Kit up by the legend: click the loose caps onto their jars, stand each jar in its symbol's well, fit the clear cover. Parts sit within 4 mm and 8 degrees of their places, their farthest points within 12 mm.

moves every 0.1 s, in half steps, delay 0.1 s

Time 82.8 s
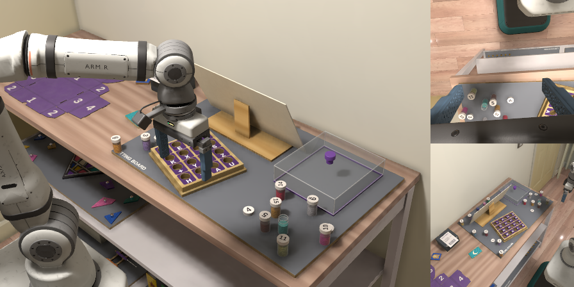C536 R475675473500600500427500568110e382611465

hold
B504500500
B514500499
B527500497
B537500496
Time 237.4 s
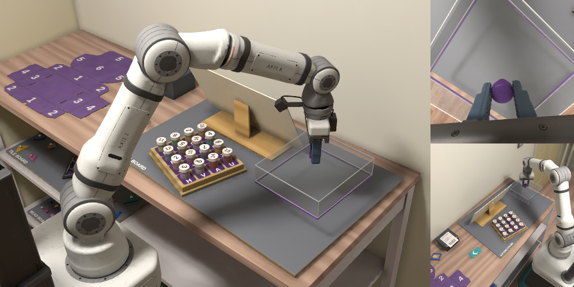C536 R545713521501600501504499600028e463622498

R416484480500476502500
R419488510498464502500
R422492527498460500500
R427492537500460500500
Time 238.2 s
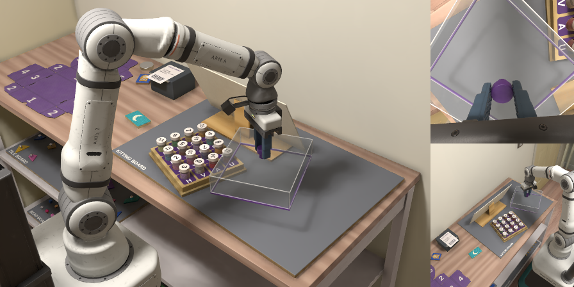C536 R516710531500600500456500590028e439613496

R437498552500462500500
R437498554500462500500
R439498556500462502500
R439498556502462500500
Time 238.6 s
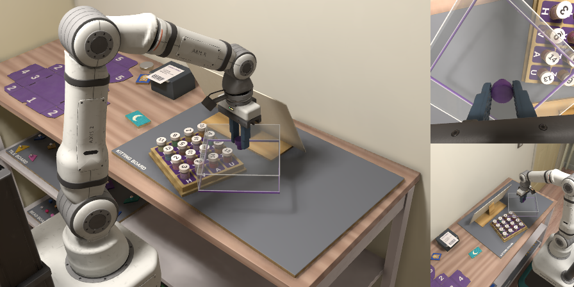C536 R502710543500600500432500574028e432611496

R439498556502460500500
R439498556500460500500
R441498558500462502500
R441500560500462502500
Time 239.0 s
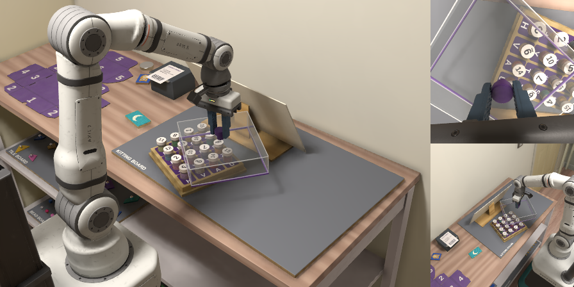C536 R490711555500600500414500551028e428611497

R441500560500462500500
R441504560500468500500
R440510564502480500500
R453526551502490502500
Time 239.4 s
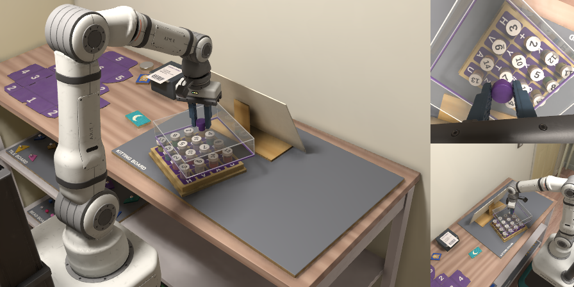C536 R476712569501600500405501530028e427611500

R474548527
R494550505
R502532498500502500500
R500512498
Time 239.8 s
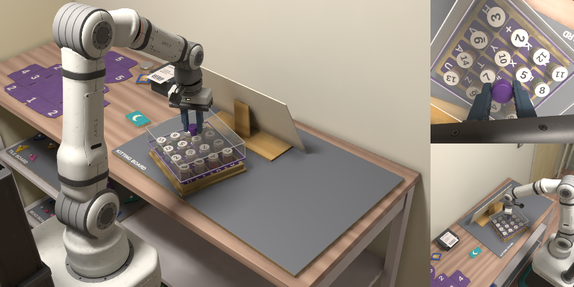C536 R474721571500600501404500530028e429612505

hold
hold
hold
R502506500
R502516500500498500500
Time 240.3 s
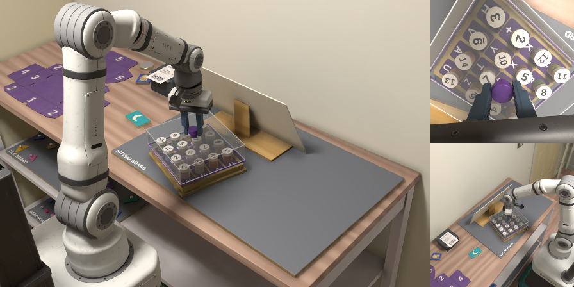C536 R474721571500600501405500530028e430613506

R500524500
R500526498
R500522498
R500516500
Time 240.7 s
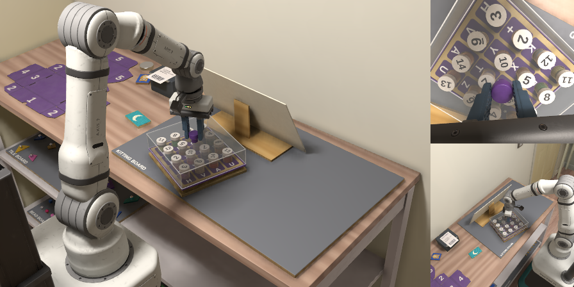C536 R474727571500600500404500529028e432613508

R498508500
hold
hold
R500498500
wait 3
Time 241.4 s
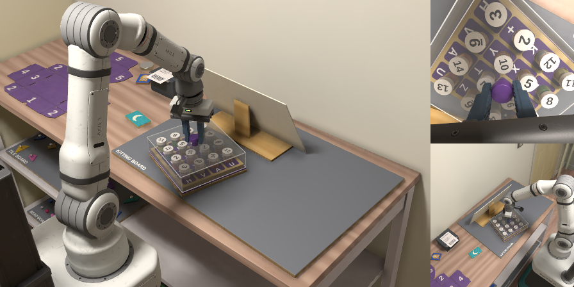C536 R474728571500600500404500529028e432614509

R500500500500500500514
hold
hold
hold
hold
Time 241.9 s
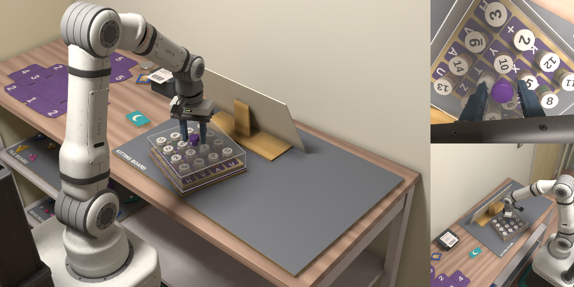C536 R474728571500600500404500529042e432614509

hold
R500490500
R500466500
R498438496
R491412491
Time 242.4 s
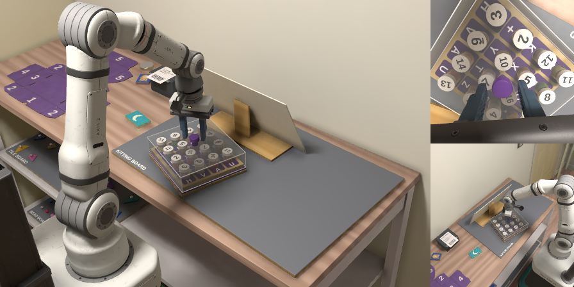C536 R474722571500600501404500529042e430612505

R487400485
R480402478
R478424476
R487460485
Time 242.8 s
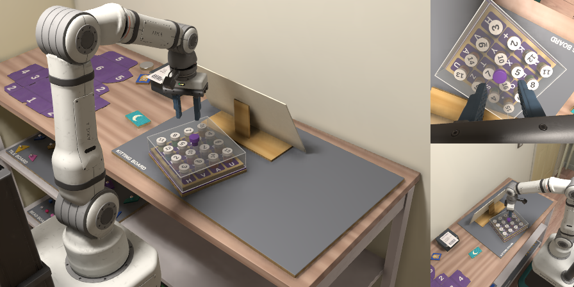C536 R470701566500600501404500529042e422610494

R496488496
hold
hold
hold
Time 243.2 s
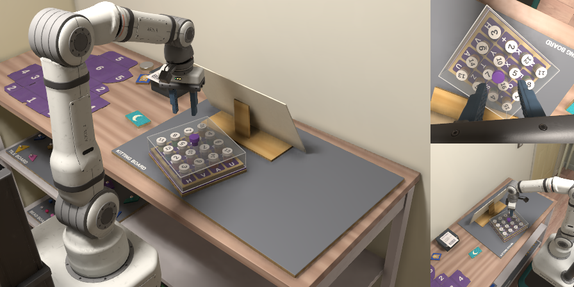C536 R470701566500600501404500529042e421610493

hold
hold
hold
hold
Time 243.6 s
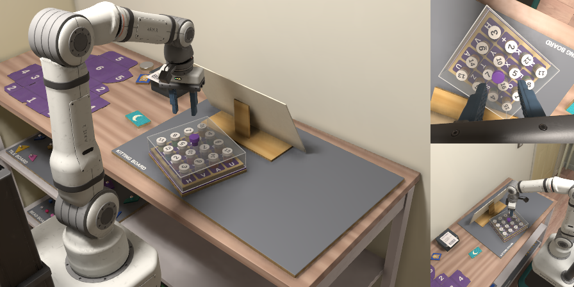C536 R470701566500600500404500529042e421610493

hold
hold
hold
hold
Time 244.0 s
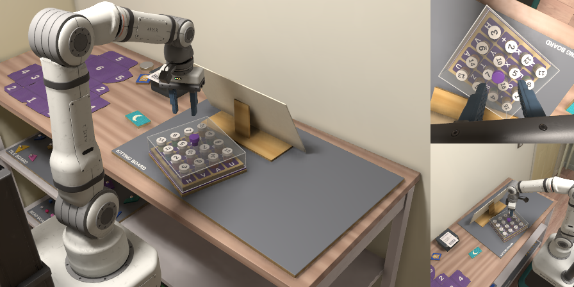C536 R470701566500600500404500529042e421610493

done
